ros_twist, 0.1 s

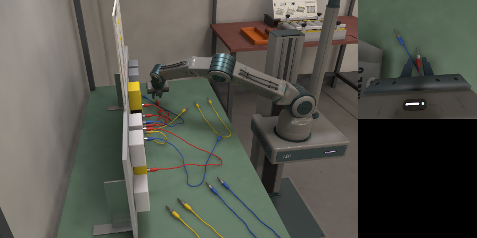R -325 -593 50, -57 -6 -82, -10 100 -1, 26. Base. Camera 1192 -649 821, -85 10 -52, 13 99 -2

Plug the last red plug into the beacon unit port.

twist: {linear: {x: -0.022, y: 0.000, z: -0.088}, angular: {x: 0.00, y: -0.01, z: -0.06}}
gripper: {position: 0.026}
cmd_vel: {linear: {x: 0.000, y: 0.000}, angular: {z: 0.00}}
